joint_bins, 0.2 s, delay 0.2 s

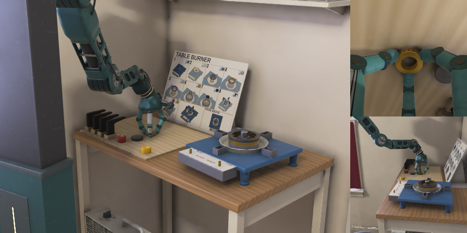R joints -15 28 59 -31 -59 -127, 577 87 23, 0 0 -100, -88 47 0, 35, tips 0 -26 152, 24 14 152, -22 13 152. Torso joints 834. Base. Camera -923 -949 646, 81 50 -29, 52 -85 0

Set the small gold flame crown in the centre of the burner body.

133 124 152 133 110 119 35 128 128 128 128 128 128 128 128 128 128 128 128 128
